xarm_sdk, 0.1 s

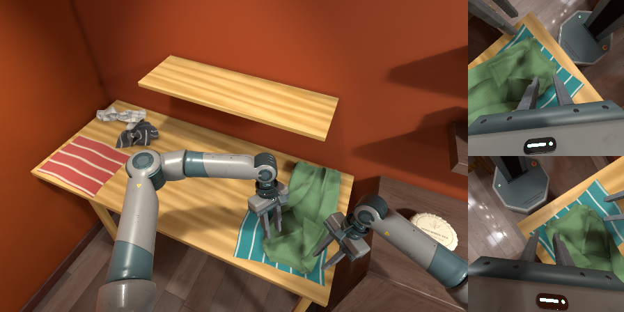R 525 -103 96, -22 22 -95, 66 75 2, 36. L 553 71 103, -18 -27 -95, -86 52 1, 36. Base. Camera 70 13 983, 62 26 -74, 41 -91 2
right.set_servo_cartesian([525.2, -102.6, 96.1, 178.8, -17.9, 139.2])
right.set_gripper_position(236)
left.set_servo_cartesian([552.9, 71.1, 103.2, 179.2, -18.7, -120.9])
left.set_gripper_position(239)
base.move(0.0, 0.0, 0.0)

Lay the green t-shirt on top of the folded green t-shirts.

right.set_servo_cartesian([520.8, -94.5, 86.1, 179.5, -19.3, 136.5])
left.set_servo_cartesian([534.9, 72.5, 87.2, 179.9, -19.6, -131.1])
